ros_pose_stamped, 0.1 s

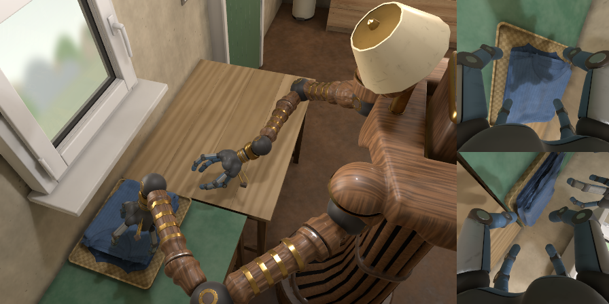R 650 63 932, 74 54 -40, 50 -5 86, 95, tips 0 -57 179, 58 0 179, 0 58 179, -58 0 179. L 773 392 965, 34 26 -90, 40 83 39, 159, tips 0 90 179, 90 0 179, 0 -89 179, -90 0 179. Base. Camera 186 804 2135, 26 -58 -77, -94 -35 -6
right_pose: {position: {x: 0.6500, y: 0.0626, z: 0.9316}, orientation: {x: 0.502, y: 0.668, z: 0.524, w: 0.163}}
right_gripper: {position: 0.0950}
right_thumb: {thumb_x: 0.0000, thumb_y: -0.0570, thumb_z: 0.1794}
right_index: {index_x: 0.0577, index_y: -0.0004, index_z: 0.1793}
right_middle: {middle_x: 0.0002, middle_y: 0.0576, middle_z: 0.1792}
right_ring: {ring_x: -0.0575, ring_y: -0.0001, ring_z: 0.1789}
left_pose: {position: {x: 0.7729, y: 0.3925, z: 0.9650}, orientation: {x: 0.237, y: 0.946, z: 0.172, w: 0.137}}
left_gripper: {position: 0.1595}
left_thumb: {thumb_x: 0.0000, thumb_y: 0.0897, thumb_z: 0.1787}
left_index: {index_x: 0.0896, index_y: -0.0004, index_z: 0.1790}
left_middle: {middle_x: 0.0000, middle_y: -0.0894, middle_z: 0.1790}
left_ring: {ring_x: -0.0895, ring_y: -0.0001, ring_z: 0.1790}
base: {forward: 0.0000, left: 0.0000, turn_left: 0.000}

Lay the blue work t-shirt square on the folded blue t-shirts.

right_pose: {position: {x: 0.6500, y: 0.0626, z: 0.9316}, orientation: {x: 0.503, y: 0.668, z: 0.524, w: 0.163}}
right_gripper: {position: 0.0952}
right_thumb: {thumb_x: 0.0000, thumb_y: -0.0571, thumb_z: 0.1794}
right_index: {index_x: 0.0578, index_y: -0.0004, index_z: 0.1793}
right_middle: {middle_x: 0.0002, middle_y: 0.0577, middle_z: 0.1792}
right_ring: {ring_x: -0.0577, ring_y: -0.0001, ring_z: 0.1788}
left_pose: {position: {x: 0.7707, y: 0.4261, z: 0.9623}, orientation: {x: 0.208, y: 0.959, z: 0.136, w: 0.134}}
left_gripper: {position: 0.1661}
left_thumb: {thumb_x: 0.0000, thumb_y: 0.0945, thumb_z: 0.1787}
left_index: {index_x: 0.0943, index_y: -0.0004, index_z: 0.1790}
left_middle: {middle_x: 0.0000, middle_y: -0.0940, middle_z: 0.1790}
left_ring: {ring_x: -0.0943, ring_y: -0.0001, ring_z: 0.1790}
